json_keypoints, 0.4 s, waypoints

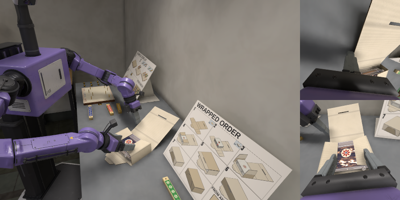R 529 -176 63, 53 66 -53, 79 -61 3, 82. L 553 32 44, 32 -12 -94, 65 -70 31, 0. Base. Camera 696 -858 647, -8 88 -46, 99 11 3
{"right": {"points": [465.6, -255.3, 127.4, 489.1, -145.1, 61.8, 569.8, -207.7, 65.0]}, "left": {"points": [514.3, 45.9, 156.7, 559.1, 24.8, 46.9, 546.2, 38.8, 40.7]}, "base": [0.0, 0.0, 0.000]}

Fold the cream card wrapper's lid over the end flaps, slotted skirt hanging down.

{"right": {"points": [469.9, -255.9, 117.8, 489.6, -146.0, 50.4, 570.9, -208.2, 50.4]}, "left": {"points": [499.7, 42.7, 190.6, 548.7, 10.8, 85.2, 541.4, 28.2, 78.5]}, "base": [0.1, 0.0, 0.000]}
